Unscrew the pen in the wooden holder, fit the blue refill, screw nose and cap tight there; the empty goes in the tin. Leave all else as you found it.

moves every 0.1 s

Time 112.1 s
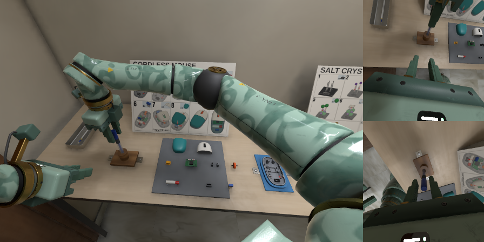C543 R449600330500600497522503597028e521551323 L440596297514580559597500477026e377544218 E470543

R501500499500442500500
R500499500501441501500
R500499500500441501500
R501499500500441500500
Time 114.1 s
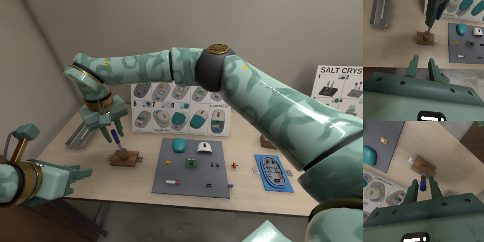C543 R449600329500600497424498435028e521539323 L440596297514580559597500477026e377544218 E470543

hold
R500500500500500500491
hold
R501499500500500500491
R501499499
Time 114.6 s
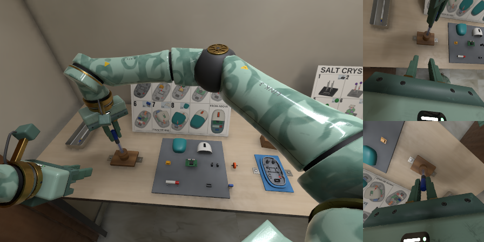C544 R450600329500600497424498435014e521539323 L440596297514580559597500477026e377544218 E470543

R500499499500500500494
hold
R500499499500513500494e500507501
R500499499500537500500
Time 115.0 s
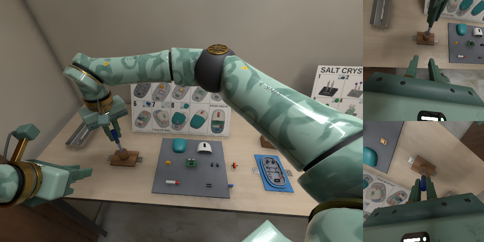C543 R449600329500600497423498436013e521540323 L440596297514580559597500477026e377544218 E470543

R500500500500553500500
R500500499500558500500
R500500499500560500500
R500500499500560499500
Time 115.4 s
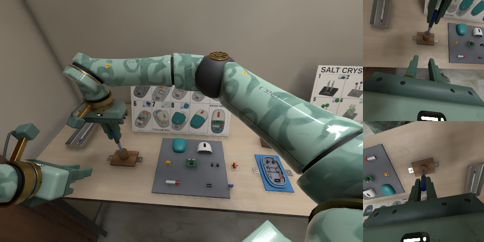C543 R450600329500600498402500519013e521544323 L440596297514580559597500477026e377544218 E470543

R500500499499555499500
R500499499500548500500
R500499499500543500500
R500499499500541500500
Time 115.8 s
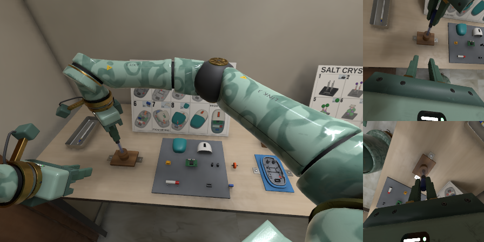C544 R450600329500600498434502575013e521546323 L440596297514580559597500477026e377544218 E470543

R500499499499541500500
R500499499499541500500
R500499499500532500500
R500499499500516499500
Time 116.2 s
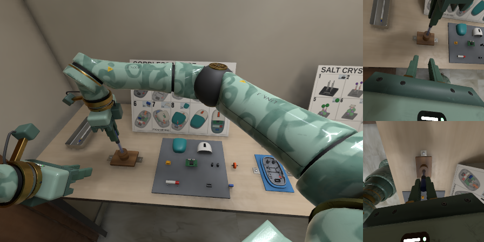C544 R449600329499600498492502600014e521549323 L440596297514580559597500477026e377544218 E470543

hold
hold
R501499499500500500530
hold
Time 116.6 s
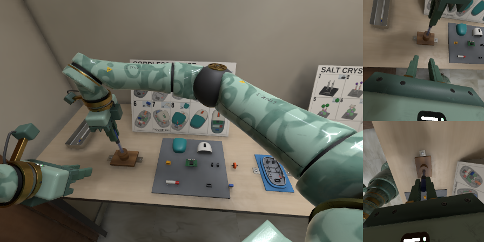C544 R449600329500600498495502600019e521549323 L440596297514580559597500477026e377544218 E470543

hold
hold
hold
hold
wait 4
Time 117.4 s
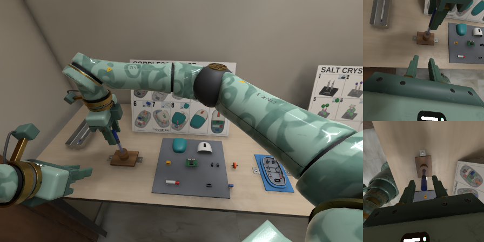C544 R449600329500600497495503600044e521549323 L440596297514580559597500477026e377544218 E470543

R501493500
R501486500
R501477500500500501500
R503471499500500502500
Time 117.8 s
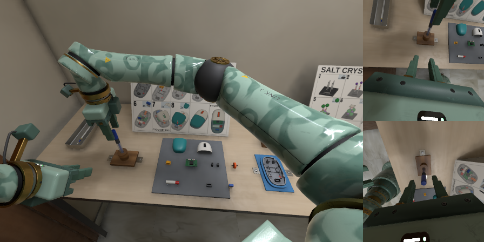C543 R450593329499600497495503600044e521546323 L440596297514580559597500477026e377544218 E470543

R509470499500500506500
R516473499500500511500
R525478500500500518500
R532484499500501522500
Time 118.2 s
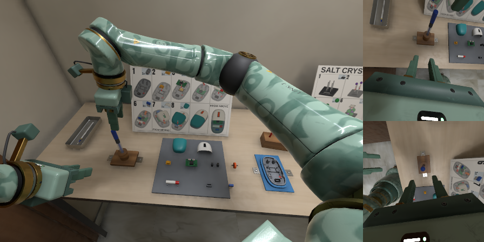C543 R456583329483599498495501600044e535545329 L440596297514579559597500477026e378544218 E470543

R534487499500501524500
R531488499500500522500
R524491499500500517500
R516494499500500511500
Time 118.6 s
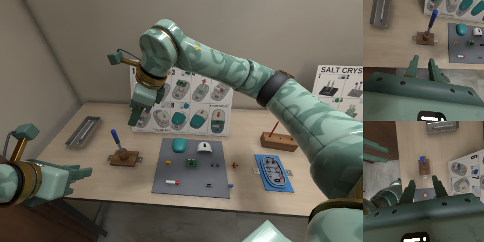C543 R470578329452588500497498600044e561556330 L440596297514580559597500477026e377544218 E470543

R507497499500500505500
hold
hold
hold
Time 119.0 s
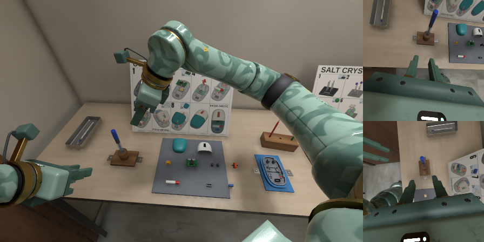C544 R471577329450587500497498600044e565558330 L440596297514580559597500477026e377544218 E470543

hold
hold
hold
hold
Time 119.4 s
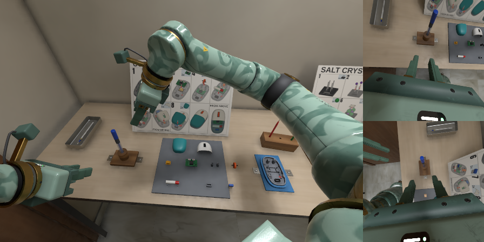C544 R471577329450587500497498600044e564558330 L440596297514580559597500477026e377544218 E470543

hold
hold
hold
hold
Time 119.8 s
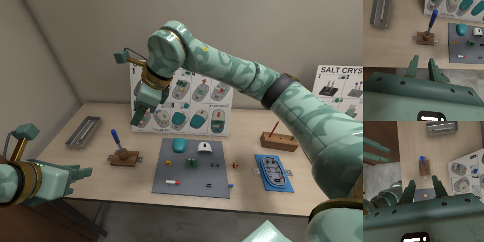C544 R471577329450587500497498600044e564558330 L440596297514580559597500477026e377544218 E470543

done
